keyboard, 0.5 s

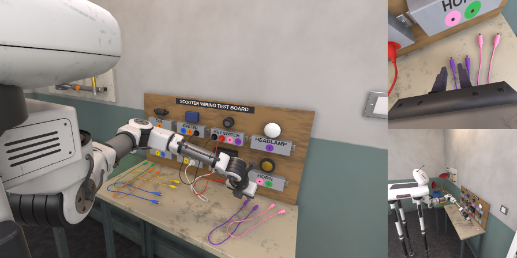R 230 509 703, 35 81 46, 79 0 -61, 26. Base. Camera 563, 1 30 95, 100 -3 0

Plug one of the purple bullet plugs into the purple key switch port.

> d3 f6 w3
